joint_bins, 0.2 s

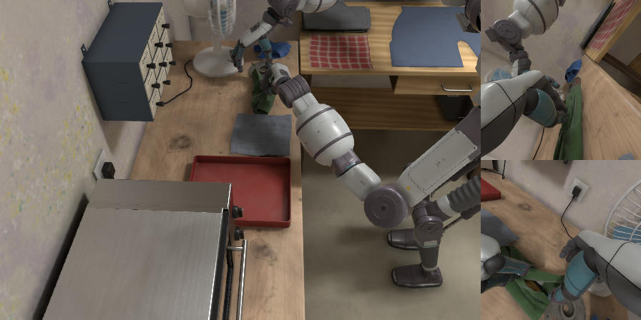R joints 82 58 -58 106 58 -63 35, 765 -271 906, -4 9 -100, 98 19 -2, 84, tips 21 5 153, 30 110 155, 6 110 154. L joints 62 18 -47 103 55 -45 -44, 712 -182 872, 49 -38 -79, 1 90 -43, 0, tips 20 -44 154, 29 -60 154, 7 -56 152. Torso joints 435. Base. Camera 677 1075 1855, 8 -67 -74, -100 -7 -4

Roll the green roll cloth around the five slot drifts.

125 128 128 129 126 131 129 162 128 130 128 128 126 128 128 125 128 128 128 128 128 128 128 128 0 128 128 128 128 128 128 128 128 128 128 128 128 128
